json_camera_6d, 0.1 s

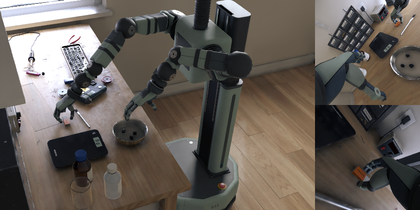R -408 61 1797, -3 79 61, -92 22 -32, 35, tips 13 16 105, 20 63 106, 5 63 105, -8 34 56. L -65 31 1551, -2 79 61, 92 -22 32, 81, tips 12 20 98, 18 -100 98, 3 -100 100, -10 -100 96. Camera 1166, 3 -80 -60
{"right": {"position": [-0.408, 0.061, 1.797], "rotation": [0.384, 0.571, -0.726, -0.923, 0.216, -0.319], "gripper": 0.035, "thumb": [0.013, 0.016, 0.105], "index": [0.020, 0.063, 0.106], "middle": [0.005, 0.063, 0.105], "ring": [-0.008, 0.034, 0.056]}, "left": {"position": [-0.065, 0.031, 1.551], "rotation": [-0.385, -0.574, 0.723, 0.923, -0.218, 0.318], "gripper": 0.081, "thumb": [0.012, 0.020, 0.098], "index": [0.018, -0.100, 0.098], "middle": [0.003, -0.100, 0.100], "ring": [-0.010, -0.100, 0.096]}}

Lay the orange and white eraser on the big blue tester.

{"right": {"position": [-0.408, 0.064, 1.799], "rotation": [0.384, 0.571, -0.726, -0.923, 0.215, -0.319], "gripper": 0.035, "thumb": [0.013, 0.015, 0.105], "index": [0.020, 0.063, 0.106], "middle": [0.005, 0.063, 0.105], "ring": [-0.008, 0.034, 0.056]}, "left": {"position": [-0.065, 0.031, 1.551], "rotation": [-0.385, -0.574, 0.723, 0.923, -0.218, 0.318], "gripper": 0.081, "thumb": [0.013, 0.021, 0.098], "index": [0.018, -0.099, 0.098], "middle": [0.003, -0.099, 0.100], "ring": [-0.011, -0.100, 0.096]}}
